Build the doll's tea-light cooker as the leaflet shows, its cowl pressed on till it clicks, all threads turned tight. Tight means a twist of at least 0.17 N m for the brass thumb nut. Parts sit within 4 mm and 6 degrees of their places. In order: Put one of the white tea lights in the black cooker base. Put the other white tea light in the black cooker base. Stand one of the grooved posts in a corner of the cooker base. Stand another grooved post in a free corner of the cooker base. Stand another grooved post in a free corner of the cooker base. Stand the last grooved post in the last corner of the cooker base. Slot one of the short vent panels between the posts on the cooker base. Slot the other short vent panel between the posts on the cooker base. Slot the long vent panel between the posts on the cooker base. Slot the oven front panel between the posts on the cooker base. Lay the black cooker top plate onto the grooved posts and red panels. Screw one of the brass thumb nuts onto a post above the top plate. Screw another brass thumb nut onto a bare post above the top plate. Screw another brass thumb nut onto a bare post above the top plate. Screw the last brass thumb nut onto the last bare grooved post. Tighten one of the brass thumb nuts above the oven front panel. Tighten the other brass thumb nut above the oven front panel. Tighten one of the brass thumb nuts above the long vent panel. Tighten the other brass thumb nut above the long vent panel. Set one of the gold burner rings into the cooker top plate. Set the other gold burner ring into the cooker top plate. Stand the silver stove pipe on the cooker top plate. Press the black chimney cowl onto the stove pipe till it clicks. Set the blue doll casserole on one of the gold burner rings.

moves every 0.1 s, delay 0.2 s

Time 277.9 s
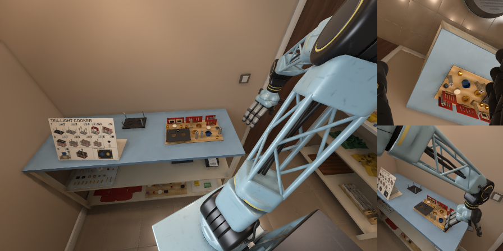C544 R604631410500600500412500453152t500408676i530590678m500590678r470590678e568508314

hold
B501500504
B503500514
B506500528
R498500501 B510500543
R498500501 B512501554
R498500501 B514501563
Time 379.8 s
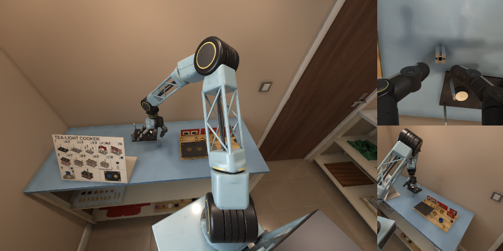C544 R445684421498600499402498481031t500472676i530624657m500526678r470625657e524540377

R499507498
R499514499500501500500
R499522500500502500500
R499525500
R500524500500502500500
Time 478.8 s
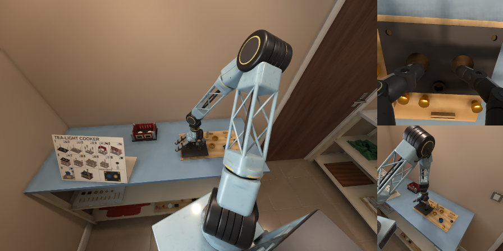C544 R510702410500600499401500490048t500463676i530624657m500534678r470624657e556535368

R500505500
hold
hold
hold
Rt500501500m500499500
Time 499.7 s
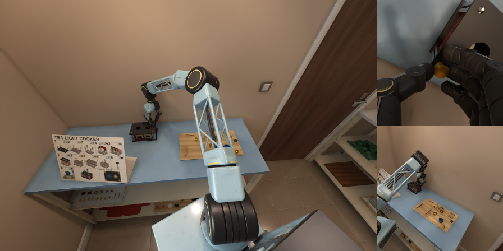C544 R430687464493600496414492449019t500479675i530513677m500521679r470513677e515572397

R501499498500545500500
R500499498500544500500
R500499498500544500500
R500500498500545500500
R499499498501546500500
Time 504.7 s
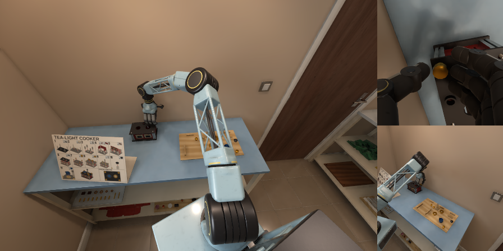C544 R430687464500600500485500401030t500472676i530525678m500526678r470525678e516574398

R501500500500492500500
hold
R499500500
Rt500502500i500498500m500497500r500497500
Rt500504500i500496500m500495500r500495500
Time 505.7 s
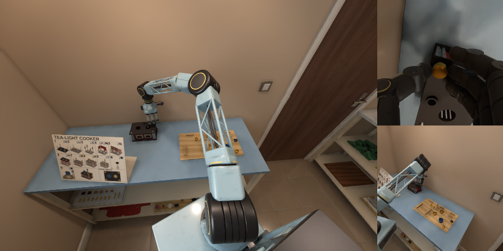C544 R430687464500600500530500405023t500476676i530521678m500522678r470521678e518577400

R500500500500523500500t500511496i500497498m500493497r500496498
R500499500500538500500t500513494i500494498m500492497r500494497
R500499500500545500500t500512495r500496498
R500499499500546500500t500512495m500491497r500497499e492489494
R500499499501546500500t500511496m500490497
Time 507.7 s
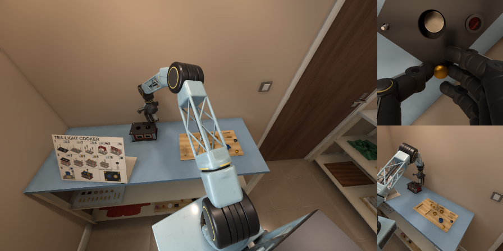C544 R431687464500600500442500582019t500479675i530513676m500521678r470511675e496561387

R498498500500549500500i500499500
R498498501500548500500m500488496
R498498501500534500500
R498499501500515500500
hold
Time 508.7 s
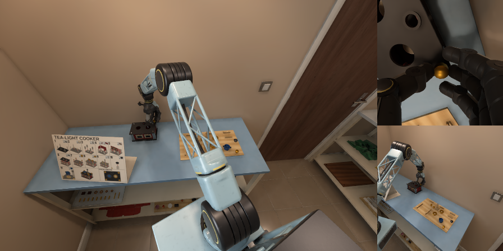C544 R430687463500600500539500592019t500480675i530512675m500521679r470510675e486558381

R500500500500500500500
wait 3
R500499501t500509497m500489497
R499498502500496500500t500504499m500495499
R499499502500480500500t500500499m500501500
R499499501500462500500t500500499i500501500r500501500
R500499501500452500500t500500499i500502500m500501500r500502500
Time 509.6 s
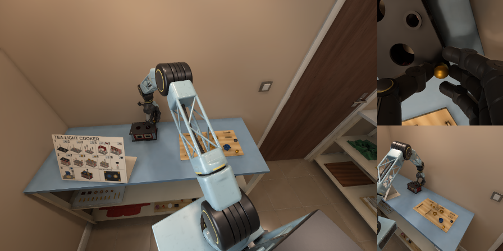C544 R430687463501600500535500594020t500479676i530512675m500522679r470510675e486558381

R501499500500450500500m500501500
R501500500499450500500t500499500i500503500m500503500r500503500
R501500501499451500500t500496500i500508501m500504500r500508501
R501500501499451500500t500494500i500509502m500502499r500510502e520508512
R500500500500451500500t500494500i500508502r500509502
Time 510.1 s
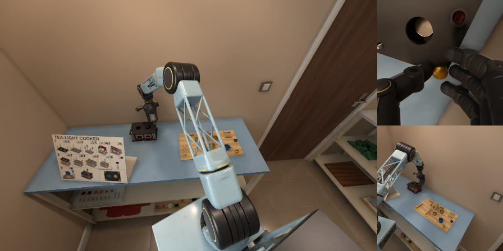C544 R430687464501600500452500588025t500476675i530515676m500524679r470513675e493560385

R500501500500452500500t500497500i500505501r500506501
R500500499499453500500t500500501i500503501r500504501
R500500499499453500500t500502500
R501500500500453500500
R500500500500453500500t500501500i500501500
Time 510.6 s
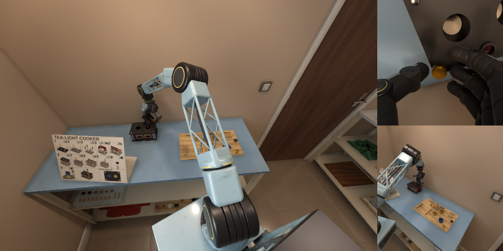C544 R430687464500600500402500520031t500471676i530524678m500526678r470524677e502563390

R499500500499453500500e516511509
R500500500499453500500
R501501500500453500500
R500500500500453500500
R499500499500453500500
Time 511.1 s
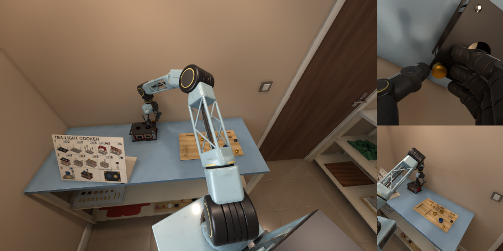C544 R430687464500600500415500447030t500472676i530525678m500526678r470524678e509568394

R500501501499454500500e514513508
R501500500499455500500
R500500500499455500500
R500500500500455500500
R499500499500466501500
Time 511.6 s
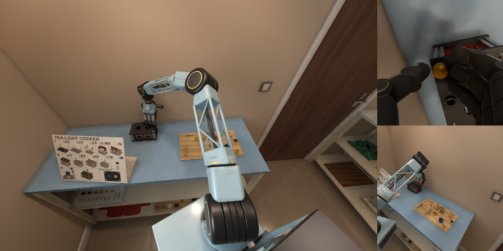C544 R430687464500600500491500400030t500472676i530525678m500526678r470524678e515574398

R501500500500484500500
R501500500500496500500
hold
R500500500
Rt500504500i500496500m500496500r500497500
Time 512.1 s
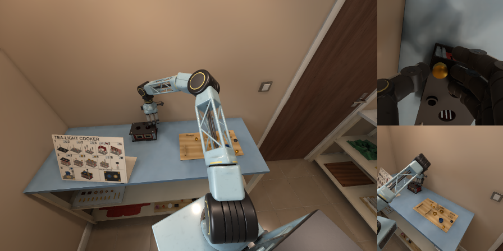C544 R430687464500600500530500405030t500472676i530525678m500526678r470524678e518577399

Rt500505500i500495500m500495500r500496500
Rt500505500m500495500r500496500
Rt500505500i500495500m500495500r500496500
Rt500501500i500496500m500499500r500496500
Rt500505498i500498499m500497499r500499500
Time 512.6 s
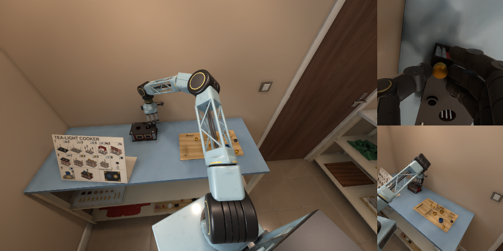C544 R430687464500600500530500405022t500477676i530521678m500522678r470521678e518577400

R500500499500512500500t500510496i500497499m500494498r500497499e500499499
R500500499500530500500t500514494i500496498m500492497r500496498
R500499499500542500500t500513495
R500499499500546500500t500514495i500496499m500491497r500496499
R500499499500547500500e490490494
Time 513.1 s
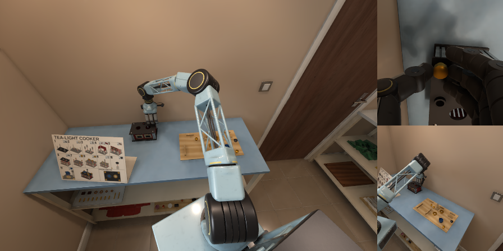C544 R430687464500600500503500400019t500479675i530515676m500521678r470516676e517576399

R500499498500547500500
R500499498501547500500m500490497
R499499498501546500500t500512496
R499499498500546500500
R499499498500547500500e488491493
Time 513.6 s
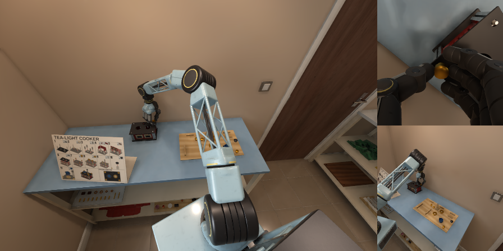C544 R430687464500600500434500425019t500480675i530512676m500522678r470513676e511570395

R498499498500547500500
R498499498500547500500t500513495i500499500m500488497r500499500
R498499498500548500500
R498499499500548500500t500512496m500489497
R497499499501548500500
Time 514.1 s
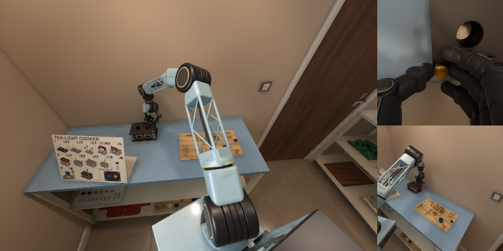C544 R430687464500600500400500507019t500480675i530512676m500522678r470512676e505565392

R497499499501549500500t500510496i500501500r500501500e485493491
R497499499500549500500m500490497
R498499500500549500500t500509496i500502500m500491497r500502500
R498499500500549500500t500509497
R497499500500549500500
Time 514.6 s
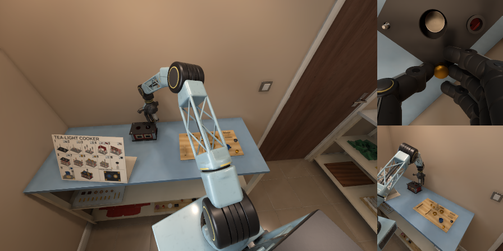C544 R430687463500600500441500581019t500479676i530512676m500522678r470513676e497561387

R498499500500549500500t500512496i500499500m500489497r500499500
R498498500501548500500t500513495
R498498501501544500500i500498500
R498499501500528500500m500488496r500499500
Rt500511496
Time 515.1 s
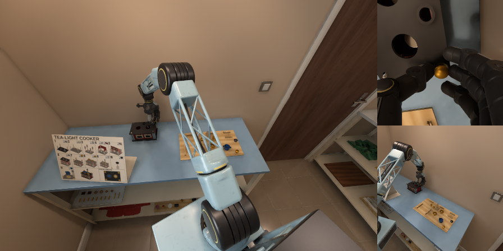C544 R430687463500600500523500597019t500480676i530512676m500522679r470513676e488559382

Rt500510496i500501500m500489496
Rt500509497m500490497r500501501
R500500500500500500500t500508497
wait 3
R499499501t500507498m500491498
R499499501500497500500t500503499m500497499
R499499501500480501500t500499500m500501500
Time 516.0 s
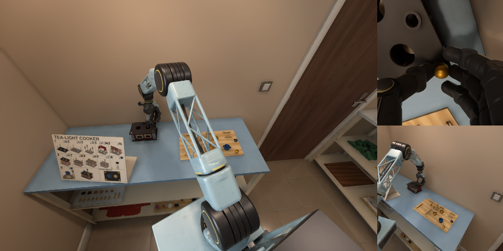C544 R430687463501600500539500592019t500480676i530512676m500522679r470513677e485558380

R499499501500462501500i500501500r500501500
R500499501500452500500i500502500r500502500
R501500501500451500500t500500499i500502500m500501500
R501500500500451500500t500498499i500503500m500503500r500503500
R501500500500451500500t500495500i500508501m500505500r500508501
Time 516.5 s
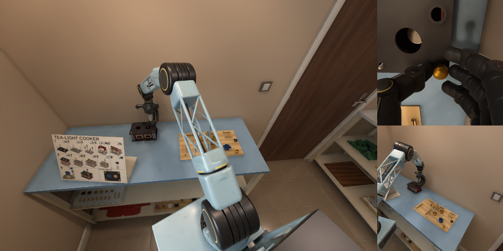C544 R430687463500600500495500600022t500478676i530513676m500523679r470514677e489559383

R500500500500451500500t500494500i500509502m500503500r500508501e519507511
R500500500499451500500t500496500m500500499r500507501
R501500501499452500500t500499500i500504501
R500500500500453500500i500503500
R500500499500453500500i500502500
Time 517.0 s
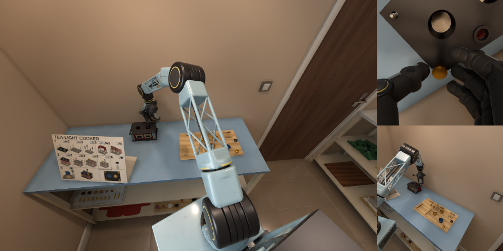C544 R430687464500600500414500552031t500472676i530523678m500526678r470523678e498562388

R500500499499453500500r500501500
R500501500499453500500
R500501500500453500500
R500500500500453500500e516510509
R501500500500453500500
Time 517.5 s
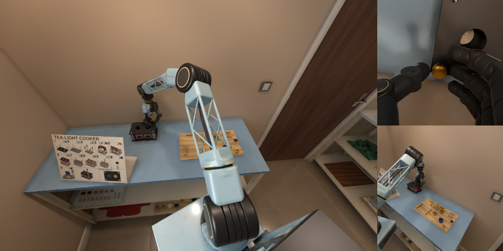C544 R430687463500600500402500478030t500472676i530525678m500526678r470525678e505566392

R501500500499453500500
R500500500499453500500
R499500500500454500500
R500500500500455500500
R500500499500455500500e513513508
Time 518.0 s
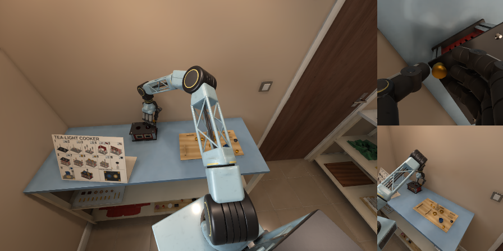C544 R430687464500600500460500408030t500472676i530525678m500526678r470525678e512571396

R500500500499455500500
R500501501499466500500
R500500500500484500500
hold
hold
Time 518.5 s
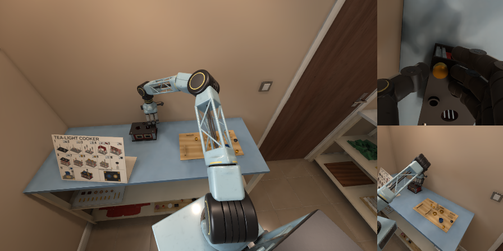C544 R430687464500600500529500404030t500472676i530525678m500526678r470525678e517577399

hold
Rt500504500i500497500m500496500r500497500
Rt500505500i500496500m500495500r500495500
Rt500505500i500496500m500495500
Rt500505500i500496500m500495500r500495500
Rt500500499i500496500m500499500r500496500
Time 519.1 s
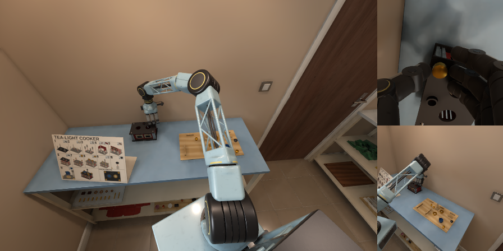C544 R430687464500600500530500404025t500475676i530523678m500523678r470523678e518577399

R500500500500503500500t500503499i500501500m500498499r500499500
R500500500500518500500t500508497i500499499m500496498r500498499
R500500500500535500500t500514495i500496498m500493497r500496498
R501500499500545500500t500514495i500495498m500492498r500495498
R501499499500546500500i500495499m500491498
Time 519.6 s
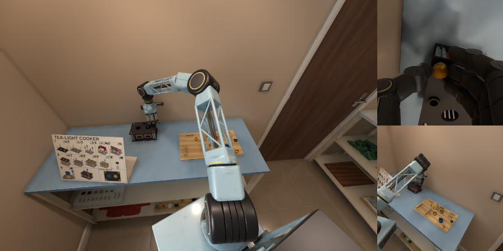C544 R430687464500600500520500402021t500477676i530520677m500521678r470518678e517576399

R500499498500546500500e491489493
R500499498501547500500t500513495m500490497r500498500
R500499498501547500500
R499499498500546500500i500499500m500489497
R499499498500546500500e489491493
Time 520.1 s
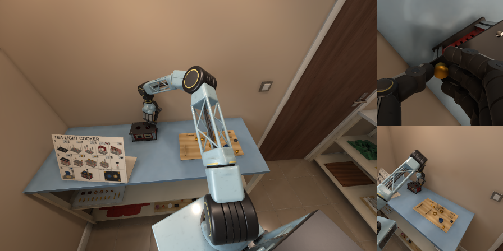C544 R430687464500600500442500419019t500479675i530514676m500521678r470513676e511570395

R499499498500547500500
R499499498500548500500
R498499499501548500500
R498499499501549500500
R498499499500549500500
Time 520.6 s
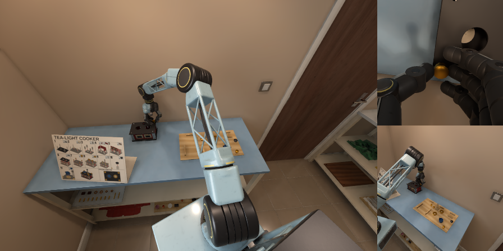C544 R430687464500600500402500481019t500480675i530513676m500521678r470512676e505565392

R498499499500548500500e485494492
R498499500500548500500
R498499500500549500500
R498499500500549500500
R498499500500548500500
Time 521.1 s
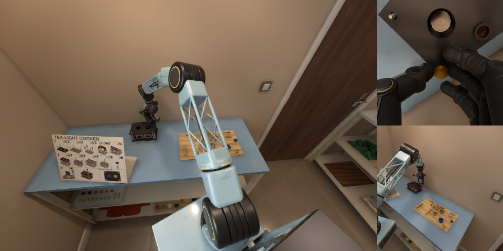C544 R431687464500600500422500562019t500480675i530513676m500521678r470512676e497561387

R498499500500548500500
R498499501500549499500e484497490
R498498501500549499500
R498498501501536500500
R499498501501517500500
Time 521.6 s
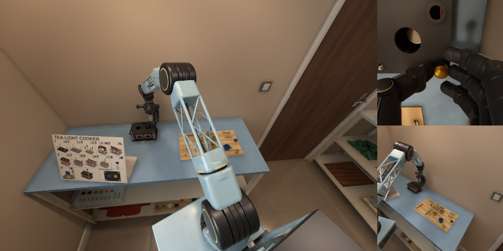C544 R430687463500600500507500600019t500480675i530513676m500521678r470512676e489559382

hold
Rt500512496m500487496r500499500
R500500500500500500500
hold
hold
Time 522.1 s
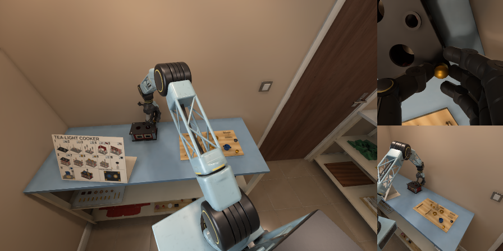C544 R430687463501600500539500592019t500480675i530513676m500522679r470512676e485558380

hold
hold
R500500500
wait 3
R500499501t500507498m500491497
R500499502500497500500t500502499m500498499
R500499502500480500500t500499500m500501500
R500499501499462500500i500501500r500501500
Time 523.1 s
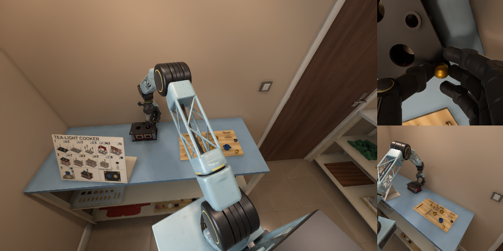C544 R430687463501600500538500592019t500480676i530513676m500522679r470511676e485558380

R500500501499452500500i500502500m500501500r500502500
R501500500500451501500t500500499m500501500
R501500500500451501500t500497499i500504500m500504500r500504500
R501500501500451500500t500495499i500508501r500510501
R500500501500451500500t500494500i500508502m500502500r500510502e518507511
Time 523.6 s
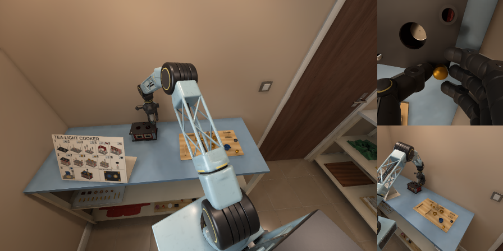C544 R430687463500600500469500595023t500477676i530515676m500524679r470513676e491559384

R500500499499451500500t500496501i500507502r500508502
R501500499499452500500t500499500m500499499
R500500500500453500500r500503500
R499500500500453500500t500501500i500502500
R501500500500453500500r500501500
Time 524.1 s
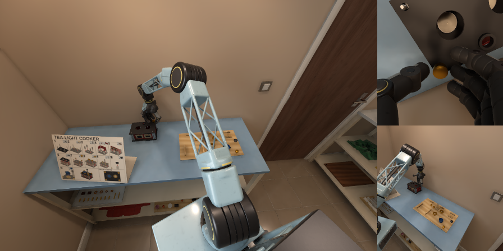C544 R430687464500600500407500537031t500472676i530524678m500526678r470524678e500562389

R501501500500453500500e516510510
R500500500500453500500
R500500500499453500500
R500500500499453500500
R500501500500453500500
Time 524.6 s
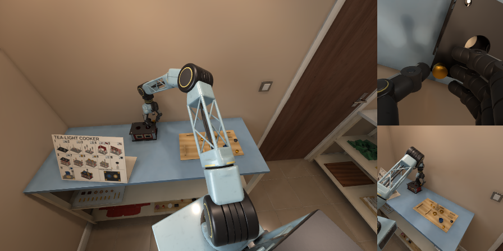C544 R430687464500600500411500454030t500473676i530525678m500525678r470525678e507567393

R500500500500453500500e513511508
R500500499500454500500
R500500500500455500500
R499500500499455500500
R500500500499455500500
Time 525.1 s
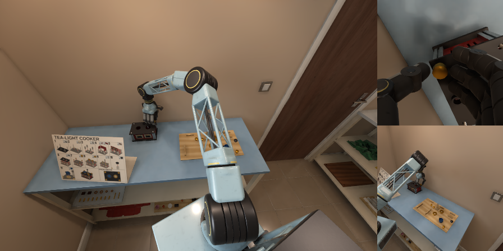C544 R430687463500600500475500403030t500473676i530525678m500525678r470525678e514572397

R500500500500466500500e509510505
R500500499500484500500
R500500499500496500500
hold
hold
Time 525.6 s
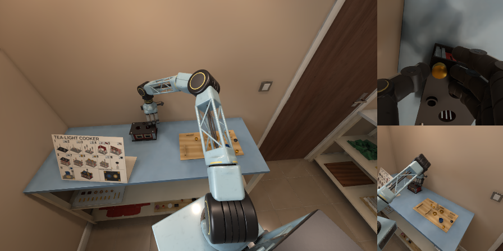C544 R430687464500600500530500405030t500473676i530525678m500525678r470525678e518577400

Rt500503500i500497500m500496500r500497500
Rt500505500i500496500m500495500r500495500
Ri500496500m500495500
Rt500505500i500496500m500495500r500495500
Rt500499500i500496500m500499500r500496500
R500500500t500501500i500501500r500501500
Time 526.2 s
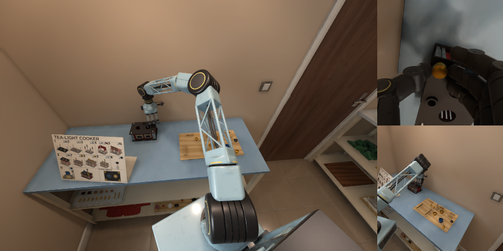C544 R430687464500600500530500405022t500476676i530522678m500521678r470521678e518577400

R500500500500512500500t500506498i500499500m500496499r500499500
R500500500500530500500t500512496i500496499m500493498r500496499
R500500500500542500500t500515495i500494498m500492497r500494498
R500500500500546500500m500492497
R500499499501546500500t500514495i500496499m500490497r500496499
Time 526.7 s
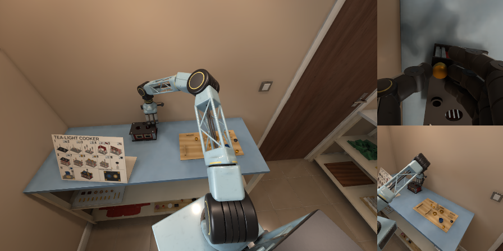C544 R430687464500600500511500401020t500478676i530519678m500521678r470518678e516575399

R500499498501546500500m500488496r500497499e491489494
R499499498500546500500
R499499498500547500500
R499499498500547500500t500512496m500488497
R499499498501547500500
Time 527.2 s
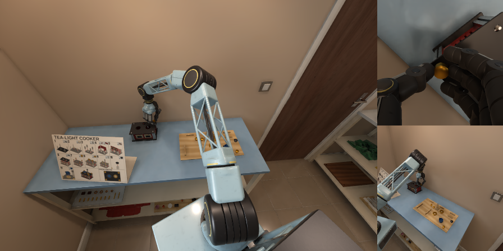C544 R430687464500600500434500425018t500480675i530513676m500522678r470512676e511570395

R499499499500547500500
R498499499500548500500t500510496r500501500
R498499499500548500500i500501500m500489496e487493492
R498499499501548500500t500509497m500490497r500501501
R498499499501548500500r500501501
